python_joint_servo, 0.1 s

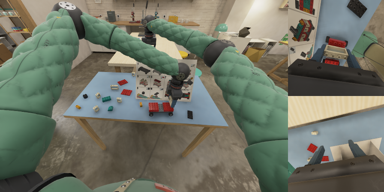R joints 96 7 -84 54 -90 98 -136, 986 60 237, 0 0 -100, 5 -100 0, 78. L joints 110 14 -112 116 100 -68 13, 582 -120 93, 0 1 -100, -99 -14 0, 63. Torso joints 557. Base. Head 6 43. Camera 148 9 540, 72 8 -69, 11 -99 0
right.servo_j([1.669, 0.130, -1.472, 0.945, -1.564, 1.712, -2.375])
right.gripper.move(0.078)
left.servo_j([1.919, 0.251, -1.952, 2.019, 1.753, -1.180, 0.234])
left.gripper.move(0.063)
torso.move(0.557)
base.move(0.000, 0.000, 0.000)
head.move(0.107, 0.751)

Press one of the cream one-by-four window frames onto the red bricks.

right.servo_j([1.636, 0.131, -1.486, 0.949, -1.584, 1.674, -2.385])
left.servo_j([1.906, 0.233, -1.956, 2.006, 1.746, -1.170, 0.233])
left.gripper.move(0.053)
